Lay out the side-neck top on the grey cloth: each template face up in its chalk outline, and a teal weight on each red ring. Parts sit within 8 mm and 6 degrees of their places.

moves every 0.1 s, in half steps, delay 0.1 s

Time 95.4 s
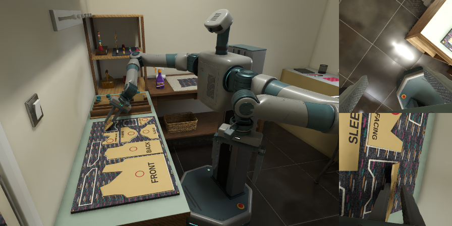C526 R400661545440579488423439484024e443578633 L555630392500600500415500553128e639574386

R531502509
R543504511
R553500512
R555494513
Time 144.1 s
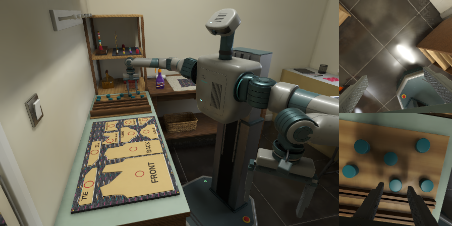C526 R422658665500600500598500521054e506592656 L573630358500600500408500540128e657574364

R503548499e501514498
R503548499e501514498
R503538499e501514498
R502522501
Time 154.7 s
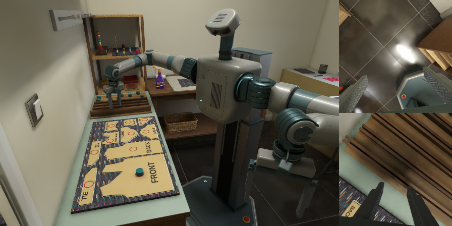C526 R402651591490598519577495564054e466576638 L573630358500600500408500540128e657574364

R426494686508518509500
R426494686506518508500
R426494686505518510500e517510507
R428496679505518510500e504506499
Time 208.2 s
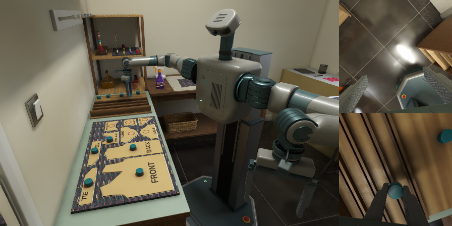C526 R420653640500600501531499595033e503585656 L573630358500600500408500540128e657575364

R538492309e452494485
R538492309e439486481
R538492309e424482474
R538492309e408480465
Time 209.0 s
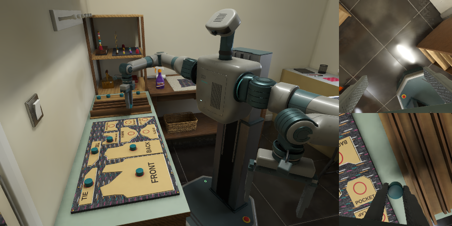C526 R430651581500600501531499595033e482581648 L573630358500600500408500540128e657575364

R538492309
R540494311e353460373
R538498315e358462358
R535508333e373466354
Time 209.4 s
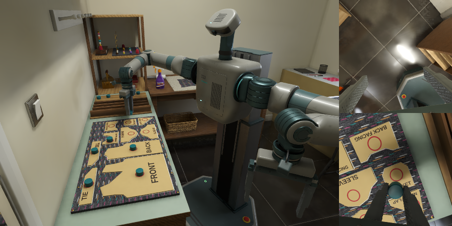C526 R435650552500600501531499595033e460575633 L573630358500600500408500540128e657575364

R530522356e397478367
R524540388 Le500498500
R519556418
R512564449
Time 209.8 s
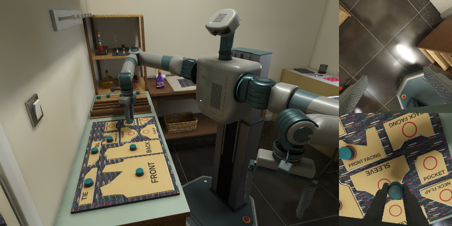C526 R440652529500600501531499595033e442571612 L573630358500600500408500540128e657575364

R506564473
R504552489
R503538497
hold
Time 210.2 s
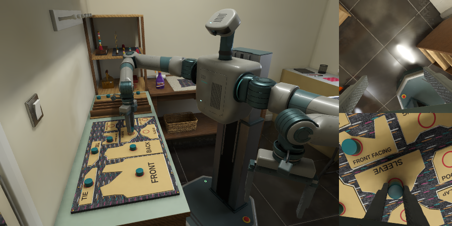C526 R441662522501600500531499595033e437574604 L573630358500600500408500540128e657575364

R501510503500500500521
hold
hold
hold
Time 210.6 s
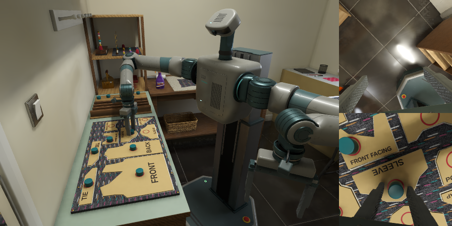C526 R441665522501600500531500595054e437575603 L573630358500600500408500540128e657575364

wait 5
R501500503
hold
hold
R501488504
R500474506
R492454519
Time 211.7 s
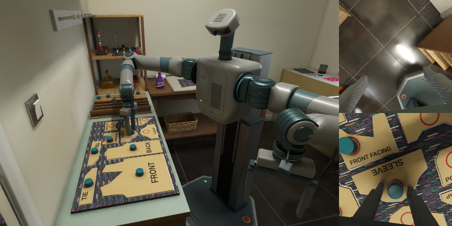C526 R441665522501600500531500595054e437575604 L573630358500600500408500540128e657575364

R481440534500502500500
R465440560500504500500
R451446583500506500500
R434462611502506501500
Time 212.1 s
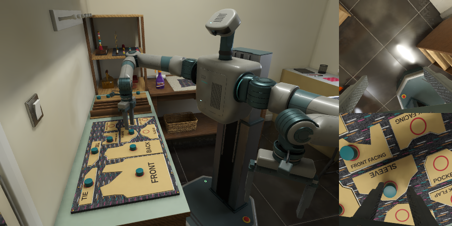C526 R438656527500600500532500595054e440573609 L573630358500600500408500540128e657575364

R421476633501506503500
R412490651503508503500
R405494659505508506500
R404498663506508508500
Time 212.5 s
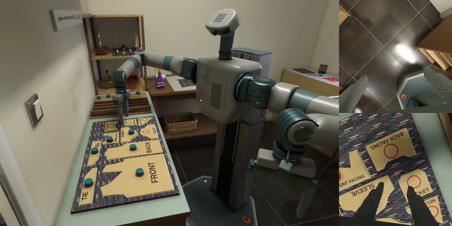C526 R426653547500600501536500593054e452574625 L573630358500600500408500540128e657575364

R403498665506508508500
R403498665507508511500
R401498664507510511500
R399498665509510513500
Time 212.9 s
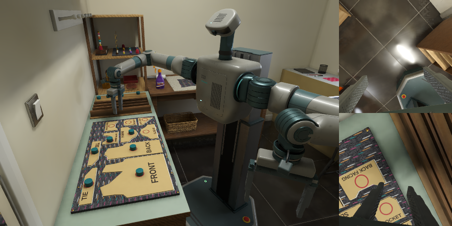C526 R410652572496600503540499592054e464576636 L573630358500600500408500540128e657575364

R399498665510510516500
R399498665511508520500
R397496665514508523500
R396496667515508526500
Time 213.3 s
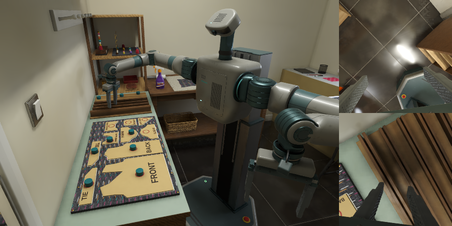C526 R395652598489599507544498590054e471577641 L573630358500600500408500540128e657575364

R396496667517508526500e512508508
R396496667516508528500 Le498498499
R394496666516508530500
R394494666516508530500
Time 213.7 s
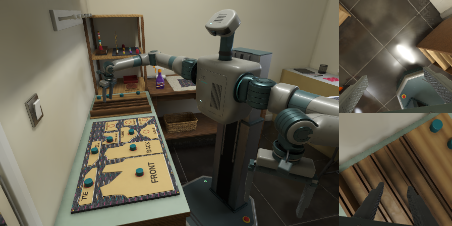C526 R379652624477596515548498587054e473578643 L573630358500600500408500540128e657575364

R395494664516508530500
R400496655516508530500
R408498643515506528500
R420506622513506525500
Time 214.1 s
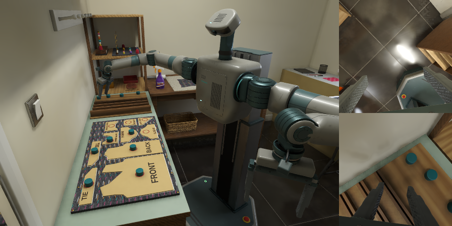C526 R363652649464590523553499585054e471578642 L573630358500600500408500540128e657574364

R436514599511504520500
R453520569508504515500e468504475
R468522542505502510500e475502480
R481518519e481500486
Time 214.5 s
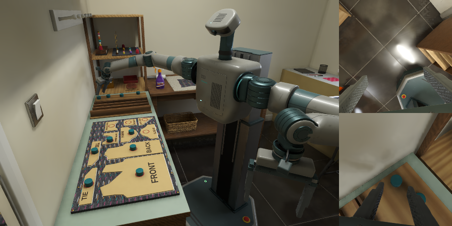C526 R353655664457585529555500584054e466579638 L573630358500600500408500540128e657574364

R491514508503500505500e488500492
R497508503
hold
hold
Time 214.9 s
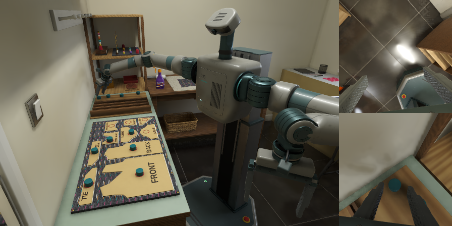C526 R352657666455584530555500584054e464579636 L573630358500600500408500540128e657574364

R503498499
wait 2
R497506503
R491516508
R481530513
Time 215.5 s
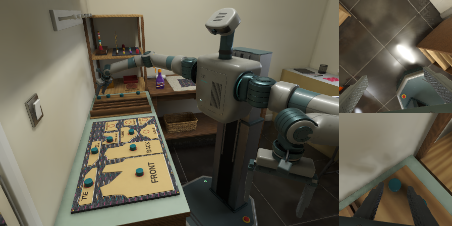C526 R351658666454584530555500584054e464579636 L573630358500600500408500540128e657574364

R474540515
R474538515
R480530511
R489516507
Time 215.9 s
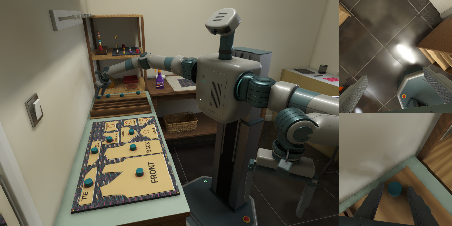C526 R348663668454584530555500584054e458581631 L573630358500600500408500540128e657574364

hold
hold
hold
hold
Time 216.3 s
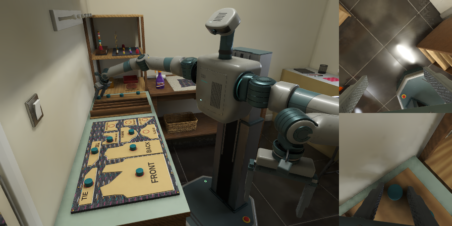C526 R346666669454584530555500584054e455583628 L573630358500600500408500540128e657574364

R502498501500500500460
R502498501500500500460
R503498499500500500460
R503496499500500500490
R503496499500500500490
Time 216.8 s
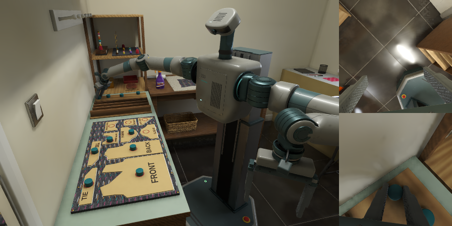C526 R346666669454584530555500584033e455583628 L573630358500600500408500540128e657574364

R502496501500500500490
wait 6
R503496499
R505496497
hold
hold
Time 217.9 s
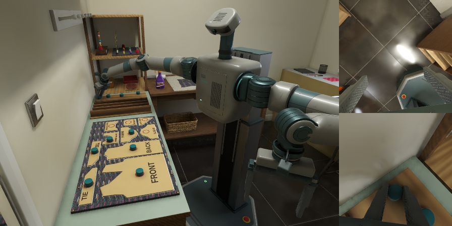C526 R346666669454584530555500584033e455583628 L573630358500600500408500540128e657574364

R503496499
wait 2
R504484499
R508470496501498498500
R519450485501492496500
R532436470501482490500
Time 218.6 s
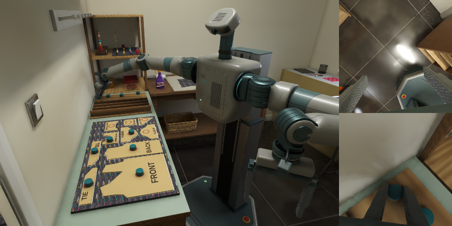C526 R347664669455584530555500584033e456582629 L573630358500600500408500540128e657574364

R556432448503470484500
R577440427503456476500
R599454403503442471500
R617470386502430467500
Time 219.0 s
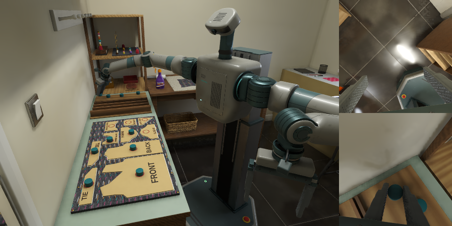C526 R353656663457587525543495590033e465578637 L573630358500600500408500540128e657574364

R631482373500420466500
R640488365498414466500e581504548
R645490363495412469500e579506541
R646490361492410472500e572510537
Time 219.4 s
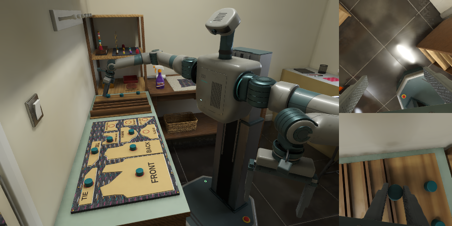C526 R371652644466593512505489599033e478577646 L573630358500600500408500540128e657574364

R648490361489410476500e570510532
R649492362486408479500
R649492362484408483500
R651492363481408488500
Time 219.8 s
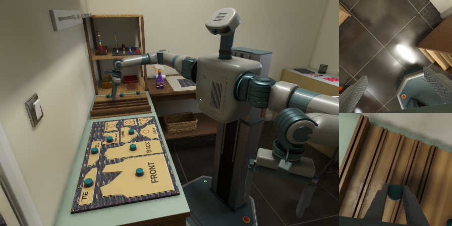C526 R393651623477597494458495590033e490578652 L573630358500600500408500540128e657574364

R651490363480408492500e559510520
R653490363476408495500e555516517
R653488363473410500500e552518514
R653490365470410503500e552518514
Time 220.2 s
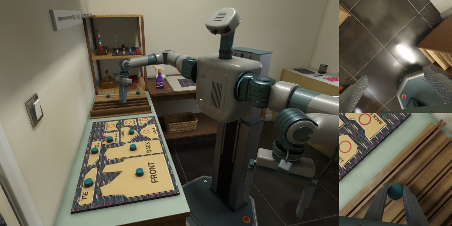C526 R416650602489597477420505560033e499580655 L573630358500600500408500540128e657573364

R652490367469412507500e552518514
R648492372465416510500e547518510
R635502383467424511500e537522507
R619516399469434511500
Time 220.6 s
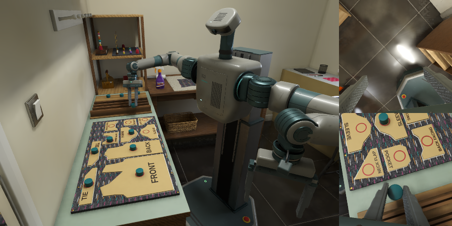C526 R438649582501592460402508516033e507582657 L573630358500600500408500540128e657574364

R594536420474450511500
R570552442479464508500
R545562464486478506500
R525564480
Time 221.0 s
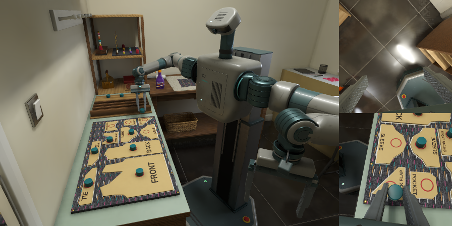C526 R454653568509586449401502485033e511585658 L573630358500600500408500540128e657573364

R513552491497494501500e489508496
R505538497e489508496
Re492506498
R502510501500500500521
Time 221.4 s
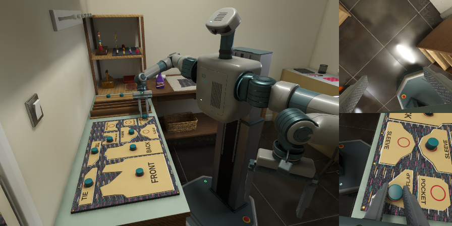C526 R457662565511584447402500480033e510586657 L573630358500600500408500540128e657573364

hold
hold
hold
hold
hold
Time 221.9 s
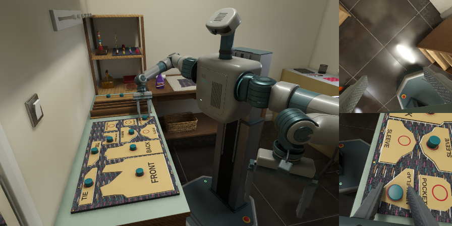C526 R457663565511584447402500480054e510586657 L573630358500600500408500540128e657574364

hold
hold
R501500503
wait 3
R501488503
R498474506502500501500
R492454519504500501500
R482442536507498504500
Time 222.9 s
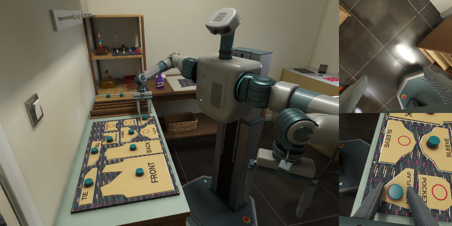C526 R457662566511584447402500480054e510586657 L573630358500600500408500540128e657574364

R466442563513496506500e517496505
R451450590519494508500e510494503
R436464618526494510500e502494501
R422478643529492513500e496488499
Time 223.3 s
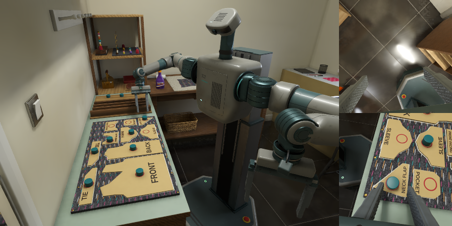C526 R453654574509587452402499478054e512585658 L573630358500600500408500540128e657574364

R413490659533492514500e492486500
R408498670535490515500e484486497
R406500674537490516500e478486497 Le500504500
R406500676540490514500e472484496
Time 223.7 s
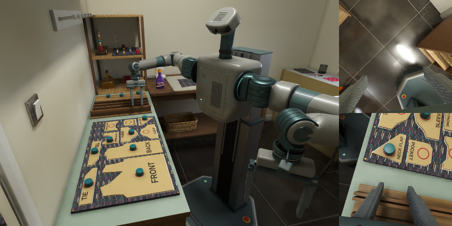C526 R440651596505594467404496474054e512583658 L573630358500600500408500540128e657573364

R405500678540490514500e466486494
R403498677540490514500e461484492
R403498677541490515500e455482490
R403498677542488513500e452486487
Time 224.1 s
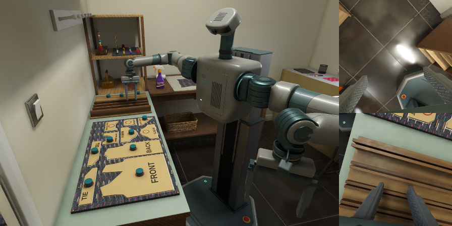C526 R425651623499599486406494467054e507581657 L573630358500600500408500540128e657573364

R403496677542488513500e446486485
R406496676540488512500e447488483
R409498671540490512500e441490482
R415502658536490511500e441492480
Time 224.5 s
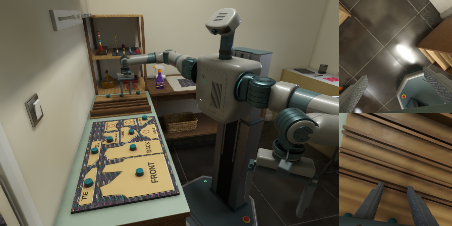C526 R410651650493600506408496461054e499579655 L573630358500600500408500540128e657573364

R429510635532492510500e443496480
R441516609527494508500e452498481
R459522579521496507500
R473522552515496505500
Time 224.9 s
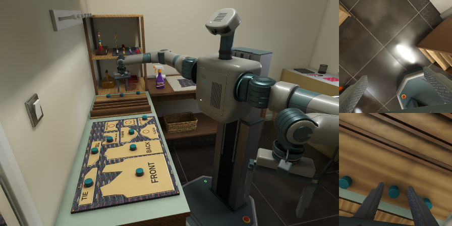C526 R399653672488597521410499457054e491578652 L573630358500600500408500540128e657574364

R487520529
R494516513
hold
hold
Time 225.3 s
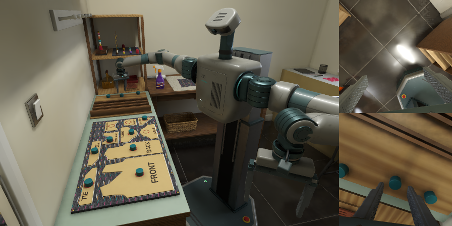C526 R395656679487595527411500455054e487578651 L573630358500600500408500540128e657573364

hold
hold
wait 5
R501506503
R500516506
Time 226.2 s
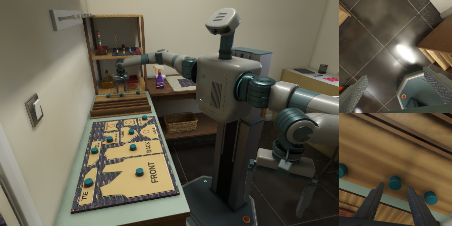C526 R395657679486595528411500455054e487578651 L573630358500600500408500540128e657573364

R499534510
R498546514
R498544514
R498536512
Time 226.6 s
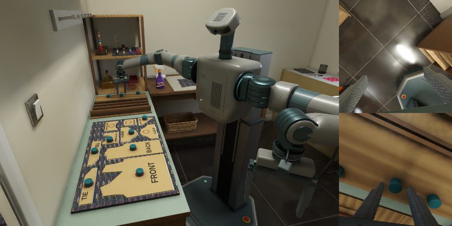C526 R394662681486595528411500455054e486578650 L573630358500600500408500540128e657573364

R500520508
hold
hold
hold
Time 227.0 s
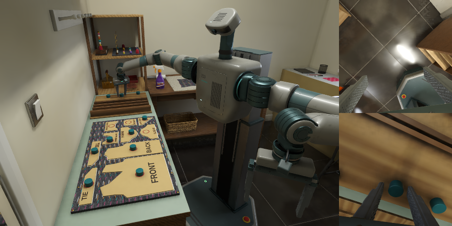C526 R394666682486595527411500455054e484578649 L573630358500600500408500540128e657573364

hold
R503498499500500500460
R503498499500500500460
R503498499500500500466
hold
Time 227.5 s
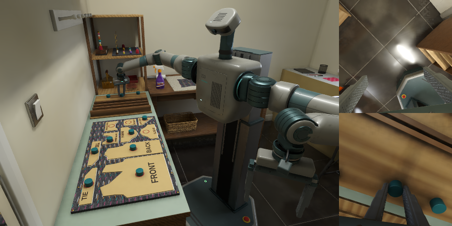C526 R394666682486595528411500455033e483578649 L573630358500600500408500540128e657573364

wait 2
R503486499
R504472495
R508450481
R514436462
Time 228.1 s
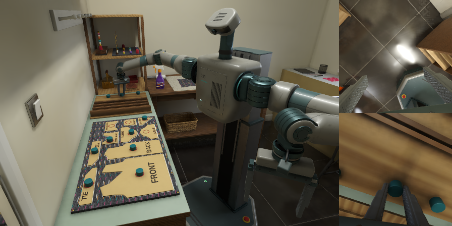C526 R394664682486595527411500455033e484578649 L573630358500600500408500540128e657573364

R523432434e543500517
R531438407e540502519
R538454376e539502516
R546468351e531498514
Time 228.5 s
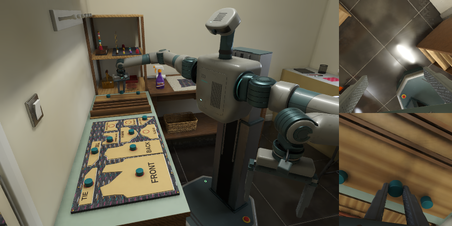C526 R397655671486595528411500455033e490578652 L573630358500600500408500540128e657573364

R551480334e520496508
R555486322e508498502
R556488318e494498498
R557488317e476498490
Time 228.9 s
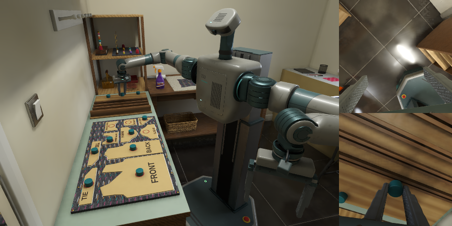C526 R404652646486595528411500455033e494577653 L573630358500600500408500540128e657574364

R557490317e461500484
R557490317e446500477
R557490317e430500468
R559490317
